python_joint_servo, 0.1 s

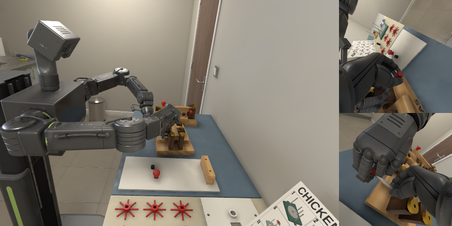R joints 96 5 -101 72 121 -51 -39, 505 140 952, 0 0 -100, -9 100 0, 4, tips 13 31 105, 20 47 105, 6 47 106, -8 34 49, -18 34 44. L joints 103 62 -107 125 98 -43 -34, 436 133 953, 25 1 -97, -3 100 0, 12, tips 13 -26 105, 20 -51 105, 5 -50 105, -9 -36 47, -18 -35 43. Torso joints 680. Base. Camera 443 -716 1469, 9 91 -41, 99 -6 10
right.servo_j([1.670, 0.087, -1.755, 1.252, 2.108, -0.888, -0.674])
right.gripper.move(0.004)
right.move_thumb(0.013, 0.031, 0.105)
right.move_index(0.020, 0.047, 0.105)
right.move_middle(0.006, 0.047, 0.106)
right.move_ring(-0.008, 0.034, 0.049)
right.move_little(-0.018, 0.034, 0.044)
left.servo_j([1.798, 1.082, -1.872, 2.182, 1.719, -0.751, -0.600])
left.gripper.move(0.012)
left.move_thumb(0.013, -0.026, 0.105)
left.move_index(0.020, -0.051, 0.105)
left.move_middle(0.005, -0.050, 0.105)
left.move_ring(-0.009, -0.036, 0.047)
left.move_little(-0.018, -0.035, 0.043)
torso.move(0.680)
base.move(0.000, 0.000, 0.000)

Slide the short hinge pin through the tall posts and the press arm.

right.servo_j([1.681, 0.092, -1.766, 1.261, 2.094, -0.870, -0.644])
right.gripper.move(0.000)
right.move_thumb(0.014, 0.042, 0.102)
right.move_index(0.019, 0.044, 0.104)
right.move_middle(0.005, 0.042, 0.104)
right.move_ring(-0.008, 0.035, 0.049)
left.servo_j([1.791, 1.081, -1.865, 2.171, 1.732, -0.751, -0.648])
left.gripper.move(0.000)
left.move_thumb(0.013, -0.045, 0.099)
left.move_index(0.018, -0.042, 0.102)
left.move_middle(0.005, -0.040, 0.100)
left.move_ring(-0.009, -0.035, 0.047)
